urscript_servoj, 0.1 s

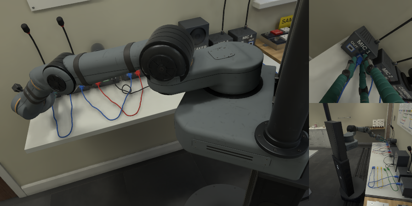R joints -37 28 95 37 108 -59 50, 824 -34 817, 56 -69 -45, 29 -34 89, 27. Torso joints 766. Base. Camera 0 520 1389, 38 -68 -63, -91 -40 -11
servoj([-0.6448, 0.4838, 1.6644, 0.6475, 1.8903, -1.0369, 0.8672])
rq_move(202)
set_torso([0.766])
set_base([0.000, 0.000, 0.0000])

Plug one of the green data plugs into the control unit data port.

servoj([-0.7721, 0.6361, 1.5702, 0.7862, 1.8196, -1.0080, 0.9180])
